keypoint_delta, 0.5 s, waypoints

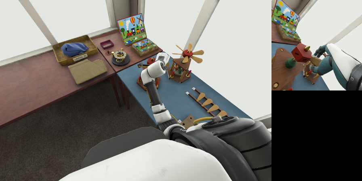R 172 498 556, 29 86 43, 23 -50 84, 41, tips 15 19 124, 24 74 125, 6 74 125, -10 41 62, -22 40 57. Base. Camera 732, 0 83 55, 100 0 0

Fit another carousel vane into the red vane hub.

R491475488500502495502498503t500500500i500501500m500500500r500500503l501500502 B500500500
